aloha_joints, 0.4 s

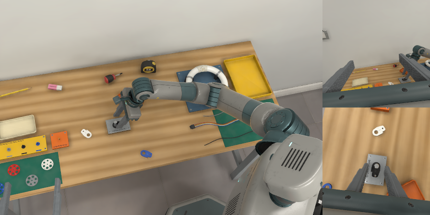R joints 35 29 -34 103 -134 93 -1, 645 -185 860, 27 24 -93, 66 -76 0, 46. L joints 37 36 3 105 -84 72 -26, 672 255 1233, 51 -85 -14, -85 -52 9, 128. Torso joints 769. Camera 321 379 2284, 12 -44 -89, -89 -44 10
[0.641, 0.635, 0.048, 1.834, -1.473, 1.249, -0.449, 1.00, 0.610, 0.504, -0.586, 1.799, -2.344, 1.623, -0.021, 0.36, 0.769]

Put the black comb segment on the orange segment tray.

[0.641, 0.635, 0.049, 1.836, -1.472, 1.249, -0.447, 1.00, 0.802, 0.426, -0.792, 1.557, -2.303, 1.811, 0.020, 0.36, 0.768]
